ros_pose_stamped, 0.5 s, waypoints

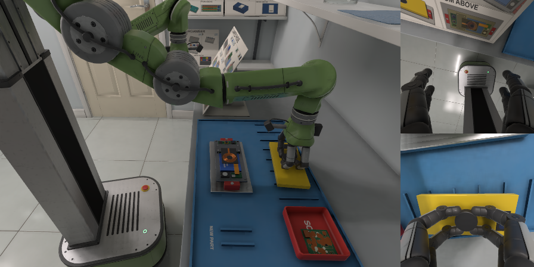R 632 -297 26, 1 0 -100, 30 95 0, 14, tips 19 -16 129, 18 14 129, -18 11 128, -18 -13 129. L 372 122 125, 0 0 -100, 0 -100 0, 126, tips 18 74 147, 18 -74 147, -18 -74 147, -18 74 147. Base. Camera 288 -692 465, 16 79 -59, 98 -20 0
right_pose: {position: {x: 0.6323, y: -0.2974, z: 0.0261}, orientation: {x: 0.152, y: 0.988, z: 0.000, w: 0.003}}
right_gripper: {position: 0.0144}
right_thumb: {thumb_x: 0.0194, thumb_y: -0.0164, thumb_z: 0.1292}
right_index: {index_x: 0.0184, index_y: 0.0140, index_z: 0.1289}
right_middle: {middle_x: -0.0184, middle_y: 0.0106, middle_z: 0.1281}
right_ring: {ring_x: -0.0184, ring_y: -0.0135, ring_z: 0.1289}
left_pose: {position: {x: 0.3723, y: 0.1217, z: 0.1250}, orientation: {x: -1.000, y: 0.000, z: 0.001, w: 0.001}}
left_gripper: {position: 0.1261}
left_thumb: {thumb_x: 0.0184, thumb_y: 0.0740, thumb_z: 0.1466}
left_index: {index_x: 0.0184, index_y: -0.0741, index_z: 0.1465}
left_middle: {middle_x: -0.0184, middle_y: -0.0741, middle_z: 0.1465}
left_ring: {ring_x: -0.0184, ring_y: 0.0741, ring_z: 0.1465}
base: {forward: 0.0000, left: 0.0000, turn_left: 0.000}

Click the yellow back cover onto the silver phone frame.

right_pose: {position: {x: 0.6118, y: -0.2929, z: 0.0453}, orientation: {x: 0.147, y: 0.989, z: 0.001, w: 0.002}}
right_gripper: {position: 0.0001}
right_thumb: {thumb_x: 0.0180, thumb_y: -0.0025, thumb_z: 0.1203}
right_index: {index_x: 0.0184, index_y: -0.0079, index_z: 0.1150}
right_middle: {middle_x: -0.0184, middle_y: -0.0075, middle_z: 0.1171}
right_ring: {ring_x: -0.0184, ring_y: 0.0087, ring_z: 0.1144}
left_pose: {position: {x: 0.3722, y: 0.1217, z: 0.1250}, orientation: {x: -1.000, y: 0.000, z: 0.000, w: 0.000}}
base: {forward: 0.0001, left: 0.0000, turn_left: 0.000}
